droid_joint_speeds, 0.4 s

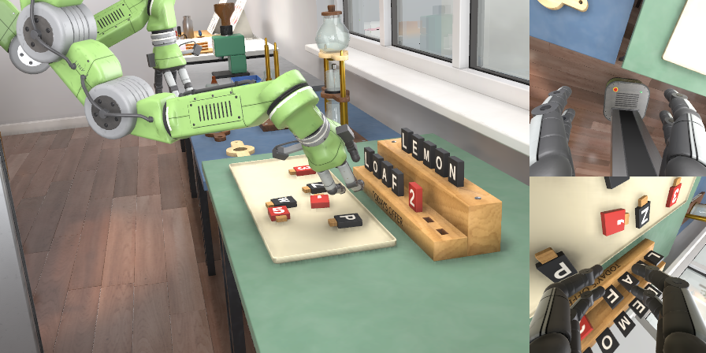R joints 43 -4 31 73 78 -105 -67, 527 -370 84, 60 40 -69, 27 71 65, 40, tips 18 -28 146, 18 28 147, -18 28 146, -18 -28 147. L joints -4 -57 79 91 128 141 -134, 346 169 147, 6 -5 -100, 10 -99 5, 126, tips 18 74 147, 18 -74 147, -18 -74 147, -18 74 147. Torso joints 761. Base. Camera -14 -1406 460, 33 89 -31, 93 -36 -8

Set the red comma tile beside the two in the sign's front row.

[-0.12, 0.10, -0.05, 0.05, 0.17, -0.54, -1.18, 0.69, 0.000, 0.000, 0.000, 0.000, 0.000, 0.000, 0.000, 0.000, 0.000, 0.000, 0.000, 0.000, 0.00, 0.00, 0.00, 0.00, 0.00, 0.00, 0.00, 0.00, 0.000, 0.000, 0.000, 0.000, 0.000, 0.000, 0.000, 0.000, 0.000, 0.000, 0.000, 0.000, 0.000, 0.000, 0.000, 0.000]
